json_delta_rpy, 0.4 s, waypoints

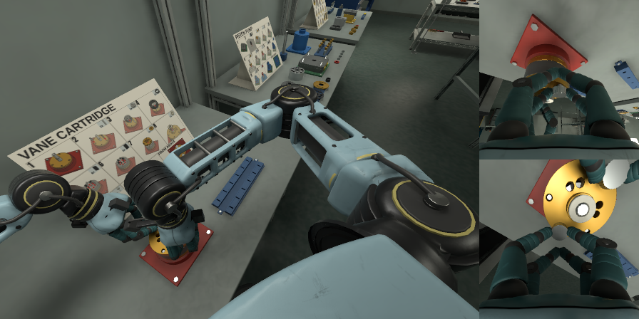R 307 -30 114, 0 0 -100, 90 -43 0, 18, tips 18 -16 130, 19 18 130, -19 6 130, -19 -4 131. L 401 38 105, -20 -43 -88, 90 -44 1, 0, tips 19 4 129, 19 -5 130, -19 -16 130, -19 17 130. Base. Camera 117 -44 574, 53 -38 -76, -58 -81 0

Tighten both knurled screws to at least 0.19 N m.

{"right": {"position": {"x": -3.8, "y": 2.5, "z": 0.5}, "rotation": {"roll": 0.2, "pitch": -0.2, "yaw": -14.9}, "grip": 0.03, "thumb": {"thumb_x": 0.1, "thumb_y": 24.1, "thumb_z": -12.1}, "index": {"index_x": 0.0, "index_y": -35.9, "index_z": -21.9}, "middle": {"middle_x": 0.0, "middle_y": -33.0, "middle_z": -25.0}, "ring": {"ring_x": 0.0, "ring_y": 33.9, "ring_z": -26.9}}, "left": {"position": {"x": 4.1, "y": -2.7, "z": 0.5}, "rotation": {"roll": 0.0, "pitch": 0.1, "yaw": -14.1}, "thumb": {"thumb_x": 0.0, "thumb_y": -20.9, "thumb_z": -13.8}, "index": {"index_x": 0.0, "index_y": 31.9, "index_z": -24.9}, "middle": {"middle_x": 0.0, "middle_y": 35.3, "middle_z": -21.8}, "ring": {"ring_x": 0.0, "ring_y": -36.0, "ring_z": -21.8}}, "base": {"forward": -0.1, "left": -0.3, "turn_left": 0.0}}
